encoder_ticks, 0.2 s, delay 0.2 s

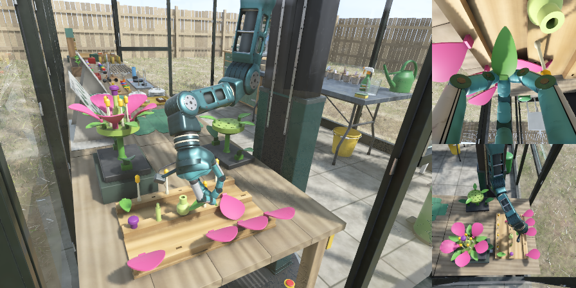R joints -18 5 85 31 -72 160, 344 183 103, -41 16 -90, -72 -67 21, 2, tips 0 -13 151, 11 7 151, -1 1 145. Torso joints 826. Base. Camera 672 646 509, -53 -74 -41, -83 56 4
1847,2100,3013,2396,1233,3870,2,0,-13,151,11,7,151,-1,1,145,826,0,0,2048

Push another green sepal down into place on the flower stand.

1912,1984,3307,2342,1104,3956,0,0,-1,144,-4,-4,141,3,-2,142,826,0,0,2048
